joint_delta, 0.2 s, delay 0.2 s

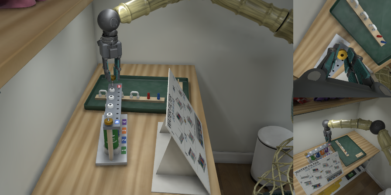R joints 115 21 54 67 -57 -77 103, 933 -139 1021, 0 0 -100, -93 -36 0, 25. Torso joints 597. Base. Camera 815 1047 1557, -2 -88 -48, -100 2 0

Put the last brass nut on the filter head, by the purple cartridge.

R497500498500500504499476 B500500500
